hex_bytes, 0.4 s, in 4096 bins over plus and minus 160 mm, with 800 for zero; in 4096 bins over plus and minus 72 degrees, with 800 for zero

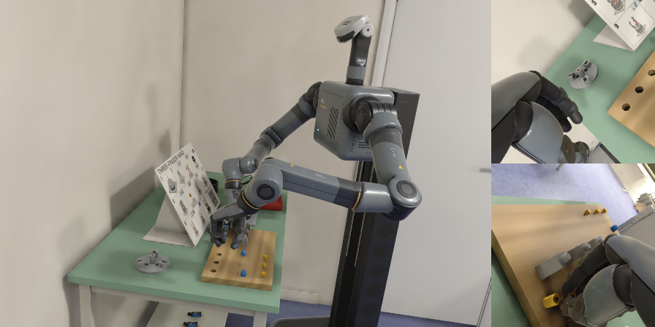R 16 637 1316, -12 99 -5, 34 0 -94, 1, tips 17 37 123, 24 56 124, 6 53 124, -13 40 60. L -9 507 951, 0 100 0, 90 0 -44, 23, tips 16 -27 124, 25 -67 125, 6 -66 125, -13 -40 67. Base. Camera 679, 2 29 96, 100 -8 0

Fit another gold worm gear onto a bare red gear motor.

7EF7F57717FC8017E4FFF8008008008008008008008008007FF80D7E8800800800800800800C2C800800800800800800800800800800800800800800800
